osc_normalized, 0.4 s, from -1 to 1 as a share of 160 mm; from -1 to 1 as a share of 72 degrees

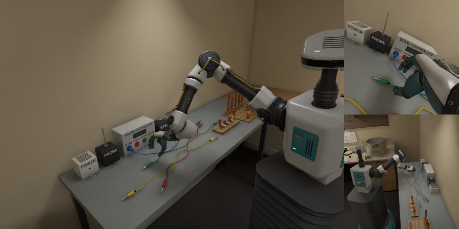R 464 -488 83, 31 -20 -93, 25 -93 29, 47, tips 15 16 124, 24 78 125, 6 78 125, -10 40 66, -21 39 60. Base. Camera 788 343 661, -42 -82 -40, -88 47 -4

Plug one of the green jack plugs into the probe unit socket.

[0.145, -0.040, -0.241, 0.115, 0.142, -0.018, 0.21, 0.001, 0.036, 0.000, 0.001, -0.034, 0.001, 0.000, -0.025, 0.000, 0.000, 0.000, 0.000, 0.000, 0.000, 0.000, 0.000, 0.000, 0.000]
